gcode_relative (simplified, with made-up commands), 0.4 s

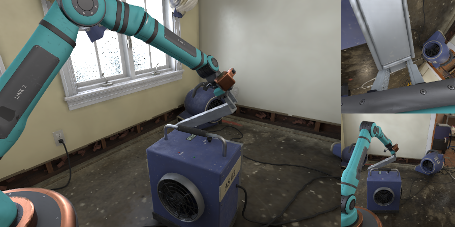R 1026 -284 658, 41 -41 -82, 90 31 30, 37. Camera 148 -731 983, 66 66 -35, 69 -72 -6

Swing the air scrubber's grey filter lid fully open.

G91 G1 X-10.3 Y67.9 Z67.8 A-14.3 B-2.2 C0.2 S26.5
